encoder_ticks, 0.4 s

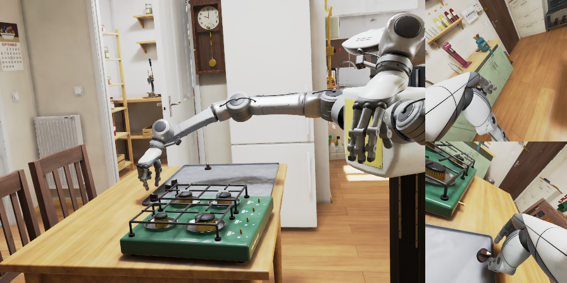R joints 82 56 -117 38 -12 48 111, 811 -418 69, -1 1 -100, 80 60 0, 21, tips 14 24 134, 16 77 136, 7 47 80, -11 43 71. L joints 40 129 -32 121 95 -61 58, 472 569 352, 0 -1 -100, -85 -53 0, 104, tips 9 10 133, 25 -112 135, 6 -113 135, -11 -113 131. Torso joints 589. Base. Camera 960 1299 539, -23 -96 -18, -97 25 -8
2983,2686,718,2484,1913,2596,3314,21,14,24,134,16,77,136,7,47,80,-11,43,71,2500,3520,1682,3427,3131,1351,2712,104,9,10,133,25,-112,135,6,-113,135,-11,-113,131,589,0,0,2048

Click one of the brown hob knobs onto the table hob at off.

2969,2680,721,2481,1914,2579,3312,21,14,24,134,16,77,136,7,47,80,-11,43,71,2500,3520,1682,3427,3131,1351,2712,104,9,10,133,25,-112,135,7,-113,135,-11,-113,131,589,0,0,2048
